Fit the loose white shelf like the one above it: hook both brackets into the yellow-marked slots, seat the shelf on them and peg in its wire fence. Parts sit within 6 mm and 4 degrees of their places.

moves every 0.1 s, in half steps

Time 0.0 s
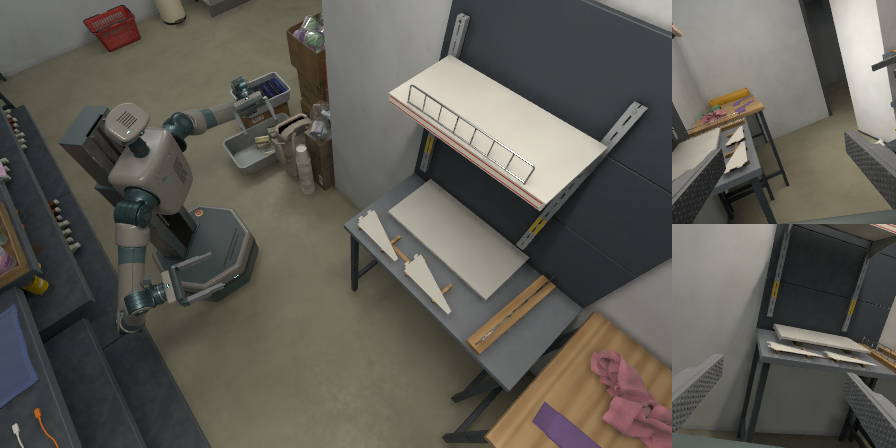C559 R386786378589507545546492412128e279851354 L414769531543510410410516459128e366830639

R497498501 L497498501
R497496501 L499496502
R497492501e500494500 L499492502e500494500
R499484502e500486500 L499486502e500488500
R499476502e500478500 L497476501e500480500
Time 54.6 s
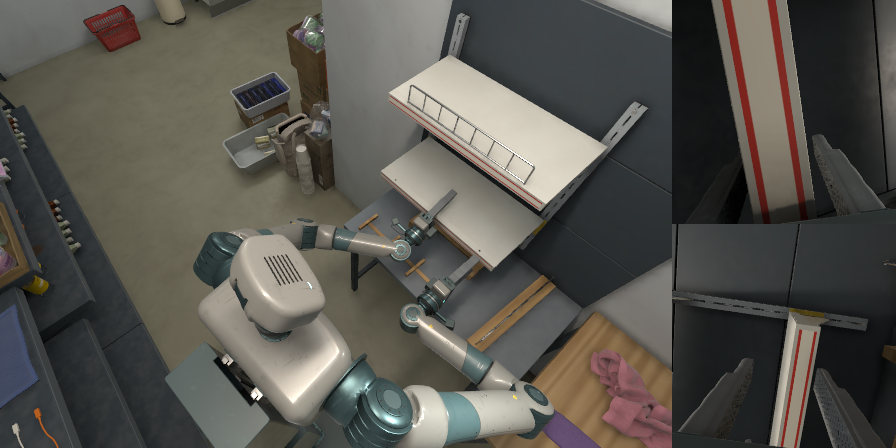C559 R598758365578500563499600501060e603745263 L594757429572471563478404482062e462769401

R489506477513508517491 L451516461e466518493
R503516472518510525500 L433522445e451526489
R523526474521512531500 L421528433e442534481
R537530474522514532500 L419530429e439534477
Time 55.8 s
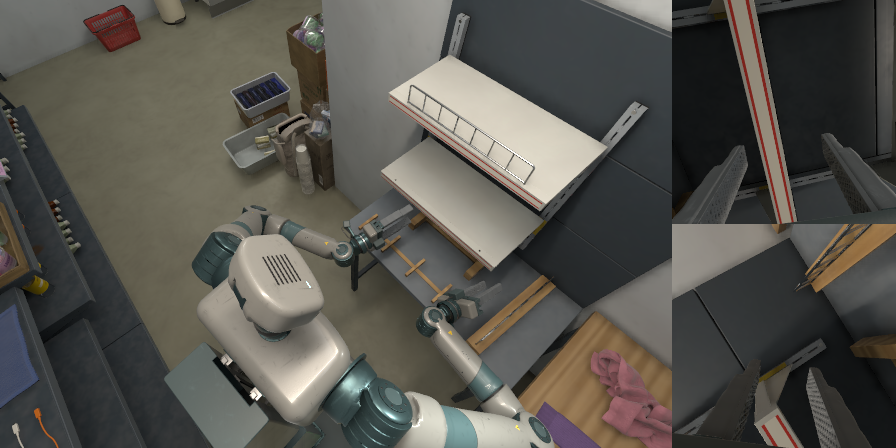C559 R616775353583526548450573546050e601749247 L554759415587493548496400493080e419766414

R540534477524514534497 L436448547488530528506e402362602
R541534476523514535500 L436450547488530528500e402350590
R540534477523514535500 L436452547489530529505e405340575
R540534477523514535500 L434454546489530529500e407332560
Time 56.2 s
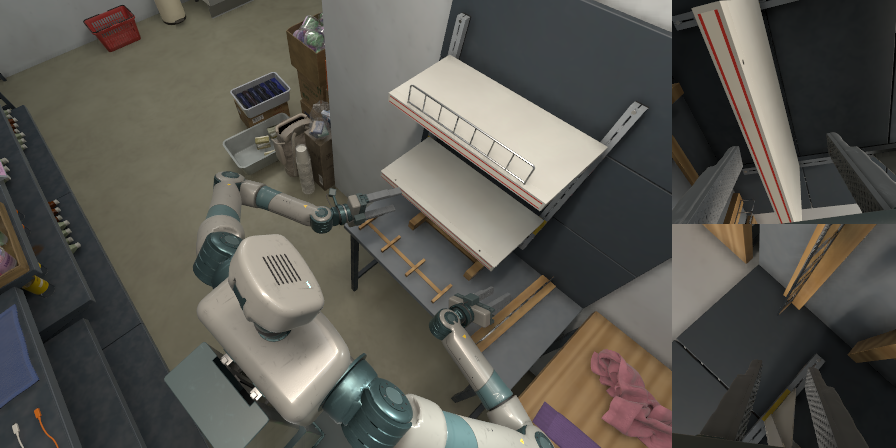C559 R623781349581536546442556559047e601747240 L544751423594510533511401499091e401740431

R540532477522514532497 L435454545489528529506e413336543
R539532479522512532500 L436456543488526528500e422352525
R536530480522512530500 L442460537490524524503e433374510
R539530479522512532500 L453466530490520520500e447394505
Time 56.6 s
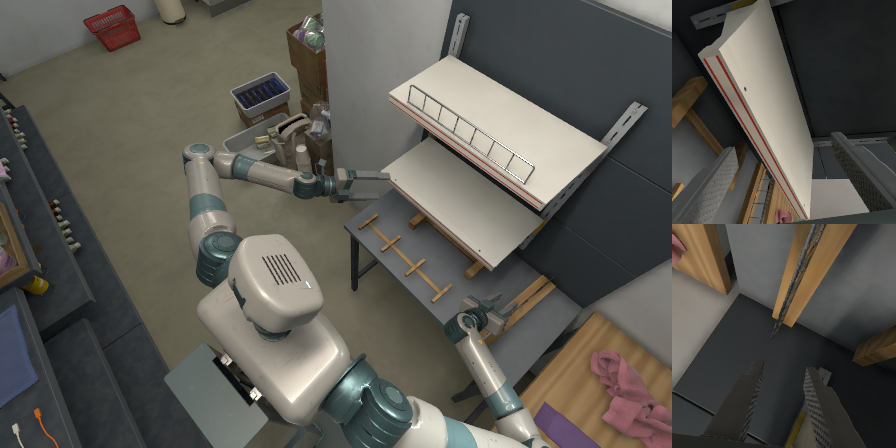C559 R631788345576547545438531572044e601745234 L531743432594530514530405502100e386712436

R539532479522514532497 L466472521492516514500
R540532477524514534500 L481484512
R536530480522512532500 L491492504
R529524483519510526500
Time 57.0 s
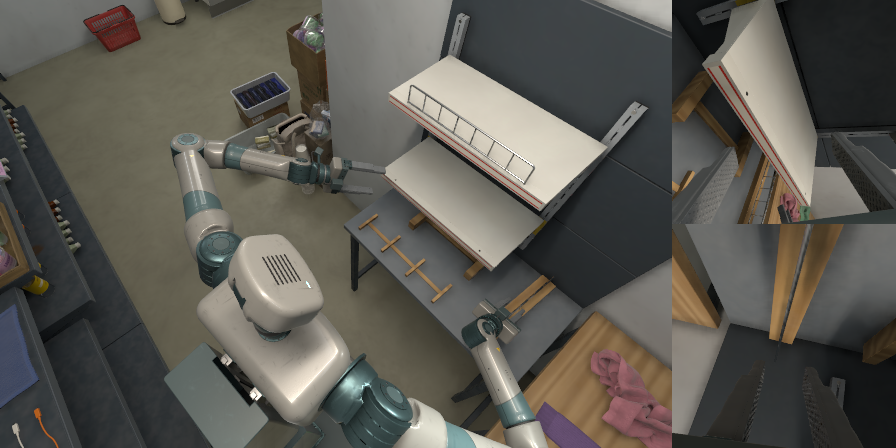C559 R637793342570554546440510579041e600742227 L528740434594534508534406503100e382701436

R522516488513506517500
R509508494508504510500 L499500497
R502500497502502504500
hold
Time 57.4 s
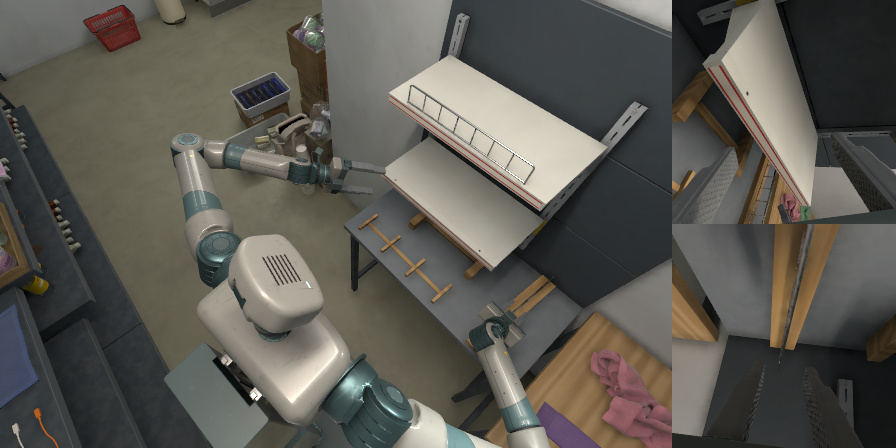C559 R640796341567557548442500582041e600741225 L528740434594534508534406503100e381701436

R498498499
hold
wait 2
R501500498 L499498497
R501502498
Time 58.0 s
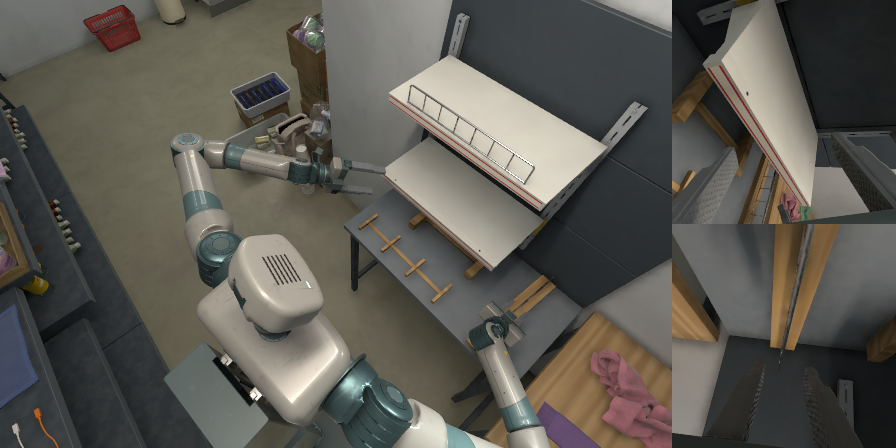C559 R640796341567557547442500582041e600741225 L528740434594534508534406503100e382701437

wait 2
L499498497
hold
R499498497
R503510502
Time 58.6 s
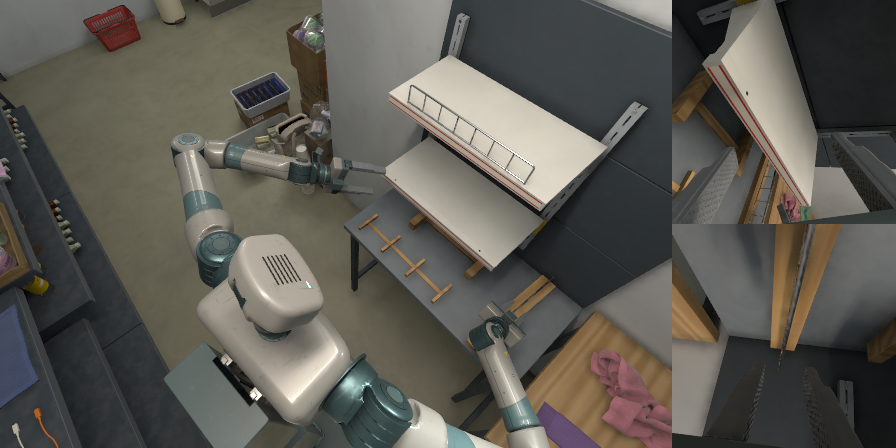C559 R641796341567557547442500582041e600741225 L528740434594534508534406503100e382702437

R514526508
R525548517
R534562525e496526537
R537562527
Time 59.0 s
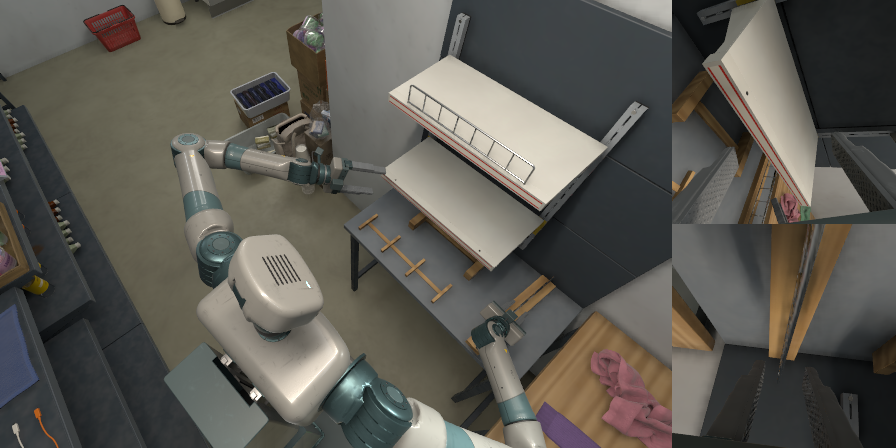C559 R646805344567557547442500582041e599745229 L528740434594534508534406503100e382702437

R537552527
R533538523
R528528519
R518516513
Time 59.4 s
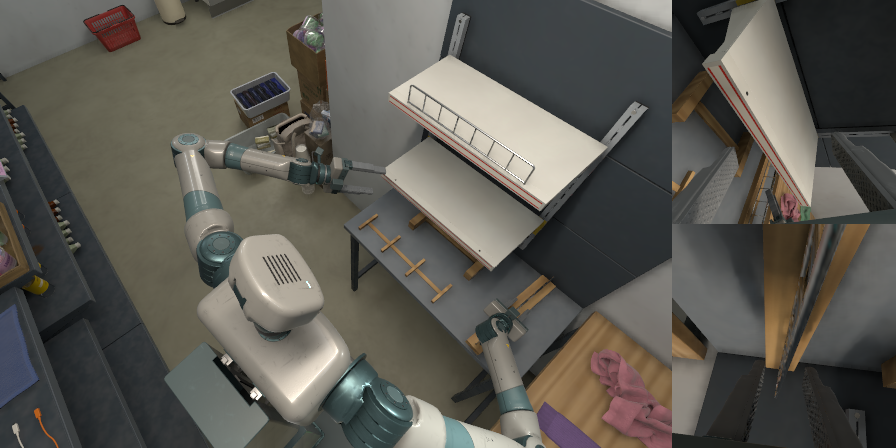C559 R651812348567557547442500582041e598749235 L528740434594534508534406503100e382702437

R509508505
hold
R498498499500500500460
hold
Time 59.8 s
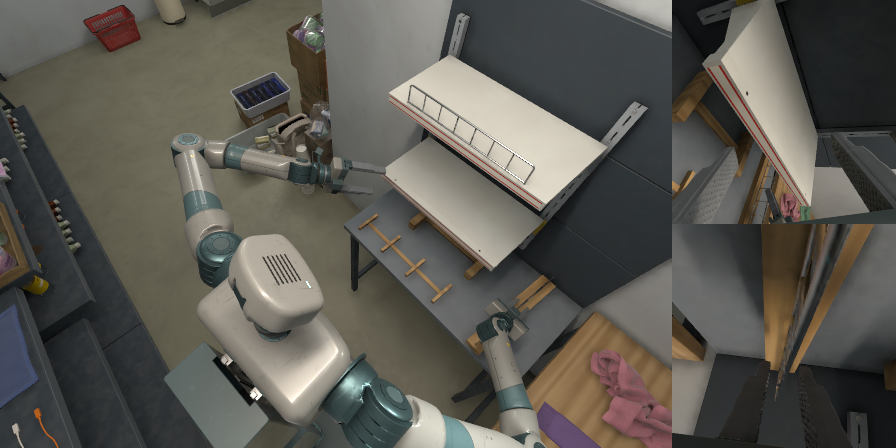C559 R652814349567557547442500582015e598749236 L528740434594534508534406503100e382702437

hold
hold
R499498497
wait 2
R499476497
R499450497
